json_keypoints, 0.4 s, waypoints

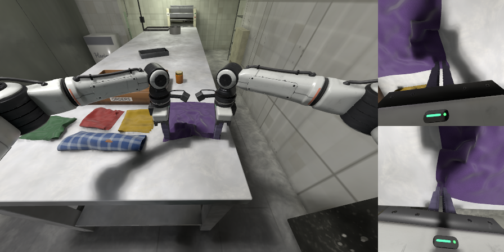R 514 -121 13, 0 -1 -100, 100 -9 0, 10. L 512 95 13, 0 0 -100, -100 -6 0, 9. Base. Head 0 45. Camera 150 0 428, 71 0 -70, 0 -100 0
{"right": {"points": [514.3, -119.7, 133.2, 499.4, -119.2, 13.3, 528.9, -122.0, 13.2]}, "left": {"points": [512.7, 94.7, 133.3, 497.7, 93.8, 13.3, 527.1, 95.4, 13.2]}, "base": [0.0, 0.0, 0.000], "head": [-0.001, 0.784]}

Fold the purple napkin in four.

{"right": {"points": [516.2, -121.0, 128.2, 501.8, -120.2, 8.3, 529.4, -123.0, 8.2]}, "left": {"points": [514.0, 94.7, 128.3, 499.7, 93.8, 8.4, 527.1, 95.4, 8.2]}, "head": [-0.003, 0.783]}
